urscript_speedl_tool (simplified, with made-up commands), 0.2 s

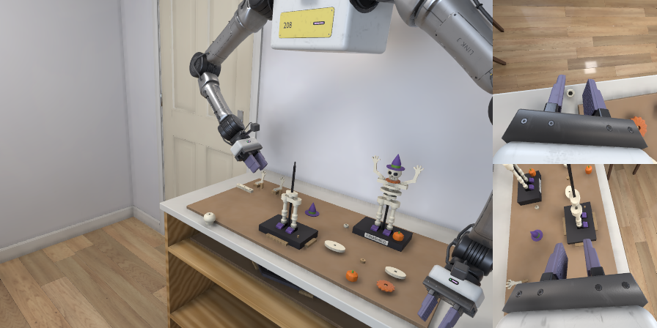R 60 358 1056, 59 63 -51, -65 -1 -76, 30. L 418 505 543, -59 71 -39, -56 0 83, 32. Base. Camera 1366, 2 32 95, 100 -5 0

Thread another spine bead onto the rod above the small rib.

right: speedl(in_tool([0.000, 0.000, 0.000, 0.00, 0.00, 0.00]), a=5)
right: rq_move(175)
left: speedl(in_tool([-0.038, -0.004, 0.037, 0.00, 0.00, 0.00]), a=5)
left: rq_move(169)
set_base([0.000, 0.000, 0.00])
